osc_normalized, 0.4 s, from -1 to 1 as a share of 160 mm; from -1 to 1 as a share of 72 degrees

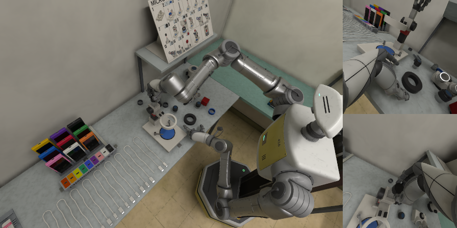R 738 -38 270, 3 -1 -100, 84 -54 3, 28, tips 15 29 134, 26 74 135, 7 73 135, -11 46 61. L 495 -88 49, 40 -77 -50, -89 -46 -1, 64, tips 10 4 134, 16 -106 135, 7 -47 80, -11 -44 71. Base. Camera 501 491 995, 13 -54 -83, -94 -34 7

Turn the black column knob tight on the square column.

[-0.008, 0.004, 0.005, 0.000, 0.000, -0.324, 0.73, -0.006, -0.097, 0.027, 0.008, 0.044, 0.017, -0.001, 0.043, 0.018, 0.000, 0.007, -0.005, 0.001, 0.004, 0.000, 0.000, 0.000, 0.000, -0.23, 0.000, 0.000, 0.000, 0.000, 0.000, 0.000, 0.000, 0.000, 0.000, 0.000, 0.000, 0.000, 0.000, 0.000, 0.000]
